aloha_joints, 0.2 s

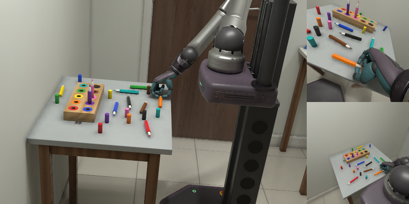R joints 105 69 41 129 18 3 -95, 296 -152 0, 0 34 -94, 100 0 0, 4, tips 18 33 106, 18 61 108, 7 43 74, -10 40 66, -21 39 60. Torso joints 701. Base. Camera 344 1515 790, -1 -90 -44, -100 -3 8
[1.834, 1.210, 0.721, 2.244, 0.320, 0.050, -1.650, 0.05, 0.018, 0.033, 0.106, 0.018, 0.061, 0.108, 0.007, 0.043, 0.074, -0.010, 0.040, 0.066, -0.021, 0.039, 0.060, 0.701, 0.000, 0.000, 0.000]

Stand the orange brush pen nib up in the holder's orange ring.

[1.833, 1.233, 0.712, 2.234, 0.310, 0.040, -1.657, 0.01, 0.018, 0.033, 0.106, 0.018, 0.056, 0.108, 0.007, 0.043, 0.074, -0.010, 0.040, 0.066, -0.021, 0.039, 0.060, 0.701, 0.000, 0.000, 0.000]
